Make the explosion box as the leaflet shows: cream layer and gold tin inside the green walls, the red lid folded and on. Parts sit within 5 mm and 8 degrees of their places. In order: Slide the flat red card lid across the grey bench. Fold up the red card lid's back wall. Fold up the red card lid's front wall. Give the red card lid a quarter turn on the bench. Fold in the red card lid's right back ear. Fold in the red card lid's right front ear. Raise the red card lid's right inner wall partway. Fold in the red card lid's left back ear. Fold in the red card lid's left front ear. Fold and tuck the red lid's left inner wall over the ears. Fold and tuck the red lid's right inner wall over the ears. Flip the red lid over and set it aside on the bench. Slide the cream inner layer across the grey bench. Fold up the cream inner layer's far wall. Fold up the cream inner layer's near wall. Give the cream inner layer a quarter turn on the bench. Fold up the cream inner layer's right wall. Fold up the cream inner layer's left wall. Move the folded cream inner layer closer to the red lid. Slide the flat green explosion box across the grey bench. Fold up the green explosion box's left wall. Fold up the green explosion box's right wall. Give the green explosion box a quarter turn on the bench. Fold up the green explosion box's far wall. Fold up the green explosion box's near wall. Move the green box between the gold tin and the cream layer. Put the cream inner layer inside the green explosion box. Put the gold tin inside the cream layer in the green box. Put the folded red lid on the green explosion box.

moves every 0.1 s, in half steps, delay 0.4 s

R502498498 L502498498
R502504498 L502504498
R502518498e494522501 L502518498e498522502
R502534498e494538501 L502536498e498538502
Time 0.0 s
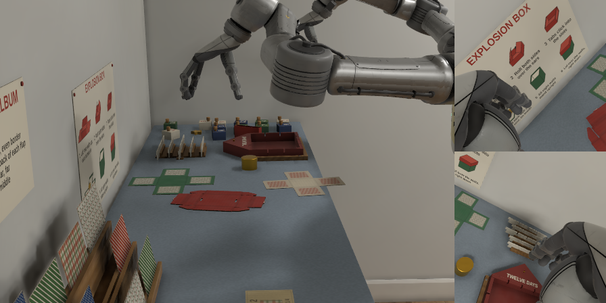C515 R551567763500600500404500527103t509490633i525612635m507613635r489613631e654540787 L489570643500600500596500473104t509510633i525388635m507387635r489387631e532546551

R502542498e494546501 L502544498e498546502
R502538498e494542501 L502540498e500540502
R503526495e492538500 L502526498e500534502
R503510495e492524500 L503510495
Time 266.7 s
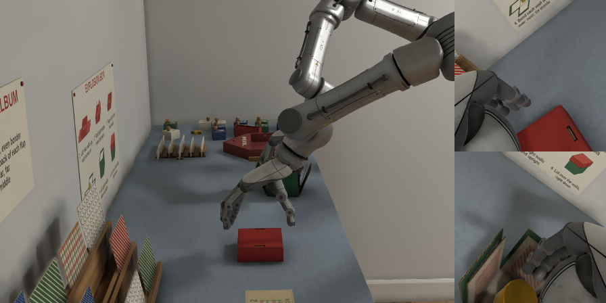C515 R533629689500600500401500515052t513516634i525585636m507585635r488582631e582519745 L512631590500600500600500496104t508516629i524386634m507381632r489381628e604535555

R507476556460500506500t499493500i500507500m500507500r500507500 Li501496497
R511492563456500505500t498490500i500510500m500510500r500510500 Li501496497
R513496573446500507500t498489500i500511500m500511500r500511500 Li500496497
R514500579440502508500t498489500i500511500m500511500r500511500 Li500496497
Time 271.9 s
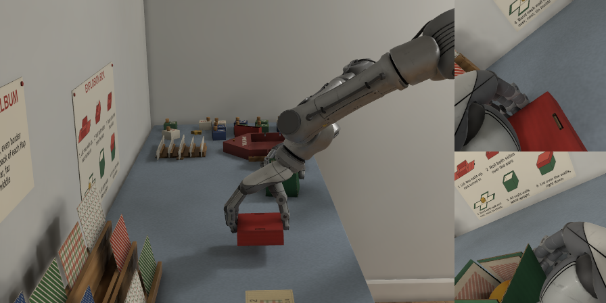C515 R534637700487547413401500515075t511503635i525594636m506597635r488593631e608589811 L512626592499600500600501497092t510505633i525397635m507396635r489397631e605532556

Rt499500500 L531492635500508500500t499485502e457466572
L533498634500506498500t499485501r500503500
Rt500499500i500501500 L535498632500506498500t498485501
L535498634500508500500t498485501
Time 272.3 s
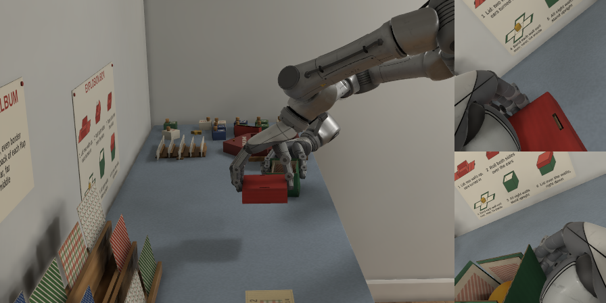C515 R534637700487547413401500515077t510501634i525594636m506596636r488592631e608589811 L517614613499600500600501493092t510505634i525397635m507396635r489397631e603522563

L533498632502508500500t498486502e457486588
L530498618502506500500t498486502
L525498595500504500500t498486502
Ri500506500m500506500r500513500 L516498558t498485501
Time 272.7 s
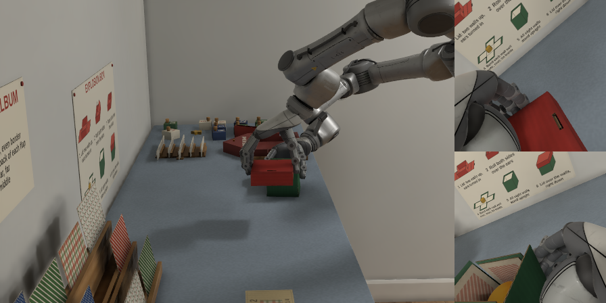C515 R534637700487547413401500515079t510500634i525594636m506595636r488590631e608589811 L524614644500600499599500488092t510505633i525397635m507396635r489397631e594517579

L507498523t498485501
Lt498485501
Ri500502500m500502500 Lt498486502r500504501
Lt498486502
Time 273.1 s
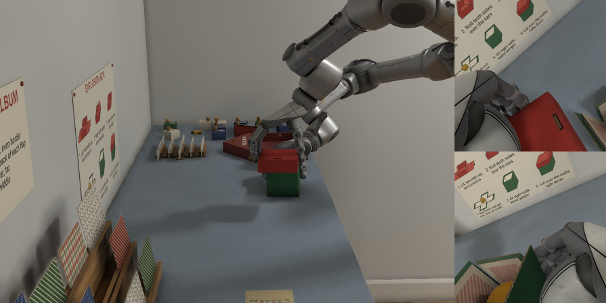C515 R534637700487547413401500515080t510500634i525596636m506596636r488592631e608589811 L528614661500600499599500486092t510505633i525397635m507396635r489397631e589514593

Ri500501500 Lt497486502
Lt497485501r501503500
Lt497485501r501502500
Lt497485501
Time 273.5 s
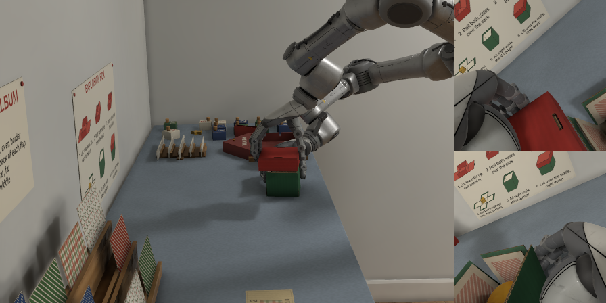C515 R534637700487547413401500515085t510500634i525601636m506601636r488603631e608589811 L528614661500600500599500485092t510505633i525398635m507397635r489397632e588514594

R503498495 L501500496t497486501r500503500
Re502512498 Lt497486502
R502498498 Lt497486502
Lt497486502
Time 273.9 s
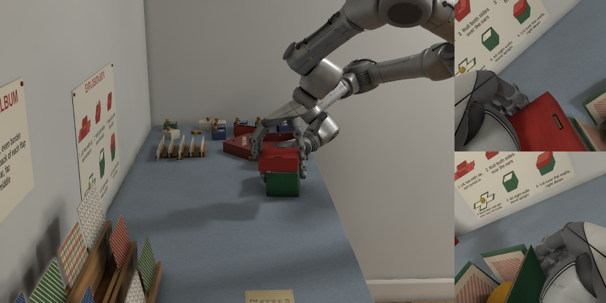C515 R534637700487547413401500515085t510500634i525601636m506601636r488603631e608589811 L528614661500600500599500485092t510505633i525397635m507396635r489397631e588514594

Lt497485501
Lt497485501i500509501
Lt497486501
Lt497486501
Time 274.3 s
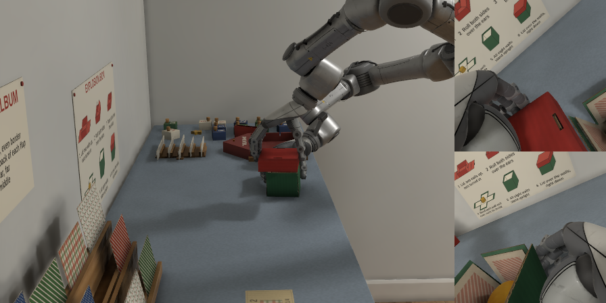C515 R534637700487547413401500515085t510500634i525601636m506601636r488603631e609591811 L528614661500600500599500485092t510505633i525398635m507396635r489397631e588515594

R502498498 Lt497486501
Lt497486502
Lt497486502
Lt497486502
Lt497485501
L504498509506502499500t497485501
L509502537516500499500t497486501
L512506561526500497500t496486501r500504501
R502498498 L513510577532500496500t496486502
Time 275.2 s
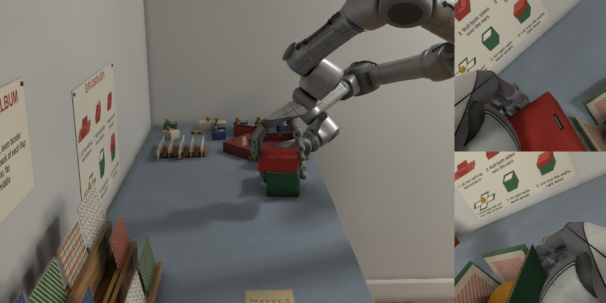C515 R534637700487547413401500515085t510500634i525601636m506601636r488603631e609591811 L528614661500600500599500485092t510505633i525398635m507396635r489397631e588515594

L512512571530500496500t496486502
L509518547518498498500t496486502r500502500
L507520523t496485501
L504520509t496485501
